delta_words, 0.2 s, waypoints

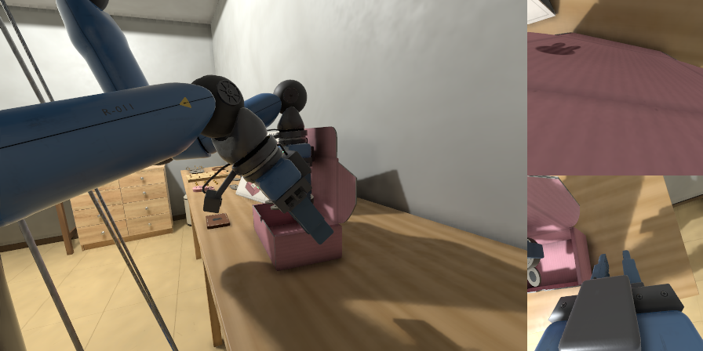R 68 145 335, 57 81 14, 24 -1 -97, 28. L 66 151 540, 2 100 0, 24 0 -97, 89. Base. Camera 264, -1 18 98, 100 7 0

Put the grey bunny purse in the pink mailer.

R right 0 L down 9 close 10 B500500500
